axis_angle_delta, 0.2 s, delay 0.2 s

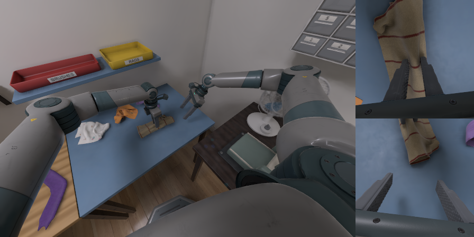R 618 -279 79, 12 51 -85, 98 -22 0, 90. L 623 -86 38, 0 0 -100, -98 -20 0, 24. Base. Head -23 49. Camera 128 -32 650, 60 -25 -76, -38 -92 0

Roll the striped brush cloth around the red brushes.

right position: 0.0 0.0 0.0
left position: 0.4 0.1 0.0; rotation: 0.96 -0.20 -0.19 0.2; gripper: 6.9
base: 0.0 0.0 0.0
